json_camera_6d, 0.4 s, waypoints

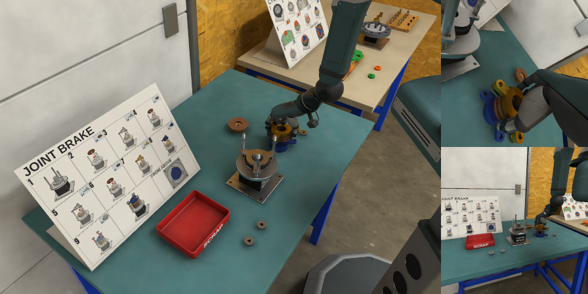R 196 -47 1115, 3 67 74, -88 -33 33, 44, tips 16 7 124, 16 87 126, 6 45 63. Base. Camera 790, 0 -73 -69
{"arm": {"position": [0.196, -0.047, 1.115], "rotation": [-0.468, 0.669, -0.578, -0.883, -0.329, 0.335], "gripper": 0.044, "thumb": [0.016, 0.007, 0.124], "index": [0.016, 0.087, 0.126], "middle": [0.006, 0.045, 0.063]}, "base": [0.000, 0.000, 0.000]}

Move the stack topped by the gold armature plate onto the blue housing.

{"arm": {"position": [0.195, -0.032, 1.129], "rotation": [-0.467, 0.669, -0.579, -0.884, -0.329, 0.334], "gripper": 0.029, "thumb": [0.017, 0.034, 0.121], "index": [0.017, 0.061, 0.123], "middle": [0.006, 0.045, 0.063]}, "base": [0.000, 0.000, 0.000]}
